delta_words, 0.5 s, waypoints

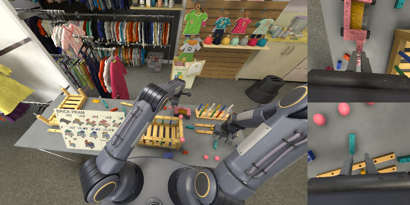R 417 694 260, 0 100 0, -94 0 34, 28. L 151 665 497, -1 100 -1, -19 -1 -98, 9. Base. Camera 769, 0 78 63, 100 0 0

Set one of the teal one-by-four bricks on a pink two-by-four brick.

R right 16 down 20 near 22 tipnear 1 cw 8 L right 84 down 10 near 26 cw 2 close 9 B500500500
